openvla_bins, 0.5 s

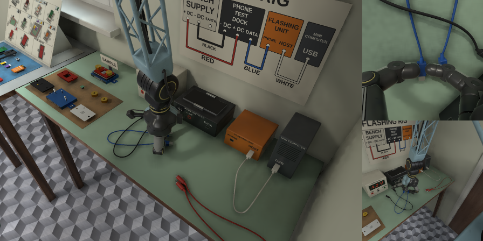R -62 73 879, -1 62 79, 14 -78 61, 7, tips 0 -16 154, 30 124 157, 0 14 160, -30 125 157. Camera 676, 3 -72 -69

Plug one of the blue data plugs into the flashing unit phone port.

128 118 118 113 127 129 5 128 133 128 128 128 128 128 130 128 128 128 128
